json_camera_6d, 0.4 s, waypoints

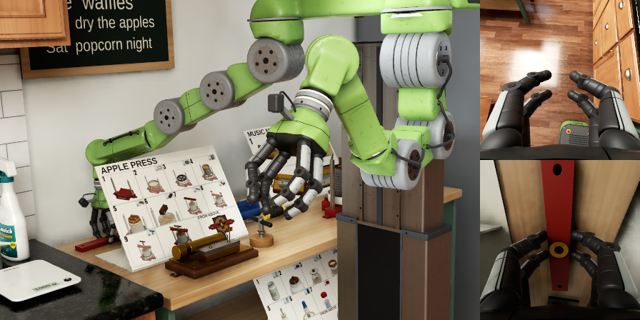R -395 232 1953, 7 99 15, -75 -5 66, 33, tips 18 -25 147, 18 24 147, -18 24 146, -18 -26 147. L 47 62 938, -39 87 -30, -73 -8 68, 27, tips 18 22 146, 18 -21 146, -18 -21 146, -18 21 147. Base. Camera 592, -4 -98 -19
{"right": {"position": [-0.395, 0.232, 1.953], "rotation": [-0.656, 0.161, -0.738, -0.752, -0.047, 0.658], "gripper": 0.033, "thumb": [0.018, -0.025, 0.147], "index": [0.018, 0.024, 0.147], "middle": [-0.018, 0.024, 0.146], "ring": [-0.018, -0.026, 0.147]}, "left": {"position": [0.047, 0.062, 0.938], "rotation": [-0.567, -0.485, -0.666, -0.727, -0.084, 0.681], "gripper": 0.027, "thumb": [0.018, 0.022, 0.146], "index": [0.018, -0.021, 0.146], "middle": [-0.018, -0.021, 0.146], "ring": [-0.018, 0.021, 0.147]}, "base": [0.000, 0.000, 0.000]}

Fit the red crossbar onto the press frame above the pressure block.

{"right": {"position": [-0.401, 0.232, 1.958], "rotation": [-0.655, 0.158, -0.739, -0.754, -0.074, 0.653], "gripper": 0.014, "thumb": [0.018, 0.008, 0.129], "index": [0.018, -0.021, 0.120], "middle": [-0.018, -0.020, 0.120], "ring": [-0.018, 0.020, 0.119]}, "left": {"position": [0.047, 0.062, 0.938], "rotation": [-0.568, -0.484, -0.666, -0.727, -0.084, 0.681], "gripper": 0.026, "thumb": [0.018, 0.022, 0.146], "index": [0.018, -0.021, 0.147], "middle": [-0.018, -0.022, 0.147], "ring": [-0.018, 0.022, 0.147]}, "base": [0.000, 0.000, 0.000]}
